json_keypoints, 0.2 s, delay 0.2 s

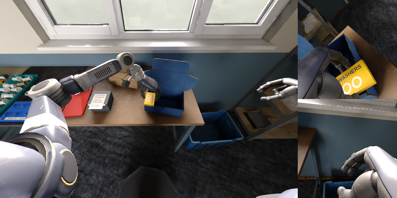R 521 -441 215, 16 48 -86, 98 -18 9, 29, tips 14 25 124, 24 69 126, 6 69 125, -10 40 66, -22 39 59. L 493 73 118, -1 0 -100, -1 100 0, 50, tips 15 -14 124, 24 -79 125, 6 -79 125, -10 -43 56, -22 -42 51. Base. Head 10 50. Camera 109 12 575, 63 11 -77, 17 -99 0
{"right": {"points": [501.2, -498.8, 318.5, 496.5, -437.1, 212.7, 544.9, -445.8, 217.0], "thumb": [14.3, 24.6, 123.9], "index": [23.8, 68.9, 125.8], "middle": [6.3, 69.2, 125.2], "ring": [-10.1, 40.3, 66.0], "little": [-21.7, 38.9, 59.4]}, "left": {"points": [494.9, 72.9, 237.7, 493.0, 108.2, 117.8, 493.7, 38.0, 117.7], "thumb": [14.6, -13.9, 124.2], "index": [23.8, -79.3, 125.2], "middle": [6.1, -79.0, 125.4], "ring": [-9.8, -43.0, 56.2], "little": [-21.7, -41.5, 51.3]}, "base": [0.0, 0.0, 0.000], "head": [0.173, 0.874]}

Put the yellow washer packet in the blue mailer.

{"right": {"points": [501.2, -499.2, 318.6, 496.5, -437.6, 212.8, 544.8, -446.3, 217.1], "thumb": [14.4, 24.5, 123.9], "index": [23.8, 68.8, 125.8], "middle": [6.3, 68.9, 125.0], "ring": [-10.1, 40.5, 65.7], "little": [-21.5, 38.9, 59.5]}, "left": {"points": [541.9, 26.5, 210.3, 542.1, 54.0, 90.3, 540.8, -1.2, 90.4], "thumb": [15.4, -28.8, 122.2], "index": [23.5, -71.3, 124.5], "middle": [6.5, -71.8, 123.4], "ring": [-10.0, -42.9, 55.8], "little": [-21.0, -40.7, 52.1]}, "base": [0.1, 0.0, 0.000], "head": [0.171, 0.874]}
